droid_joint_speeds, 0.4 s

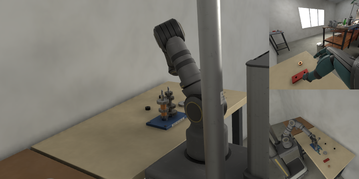R joints 9 31 -39 108 114 -36 -1, 338 -446 134, 39 -65 -65, -85 -52 0, 41, tips 13 2 105, 13 75 105, 6 36 62. Torso joints 541. Base. Camera -487 876 624, 66 -69 -31, -74 -66 -11

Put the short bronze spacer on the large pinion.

[0.55, 0.84, 0.05, -0.70, -0.08, 0.39, 0.30, 0.49, 0.000, 0.000, 0.000, 0.000, 0.000, 0.000, 0.000, 0.000, 0.000, 0.000, 0.000, 0.000, 0.000]
